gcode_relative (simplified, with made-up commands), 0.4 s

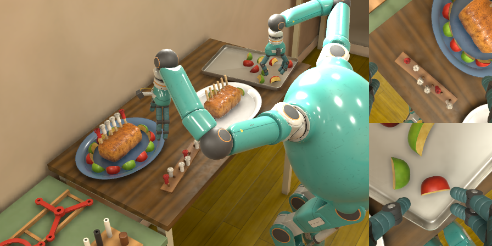R 359 -288 912, 0 -1 -100, -70 -72 1, 50, tips 0 -34 146, 12 33 147, -12 33 147. L 438 450 1090, 18 11 -98, 75 -66 7, 126, tips 0 75 145, 12 -74 147, -12 -74 147. Base. Camera -394 1415 2048, 47 -64 -61, -83 -56 -6

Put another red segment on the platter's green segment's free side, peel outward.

T1 G91 G1 X0.4 Y1.3 Z-28.3 A0.0 B0.0 C-0.2 S50.3
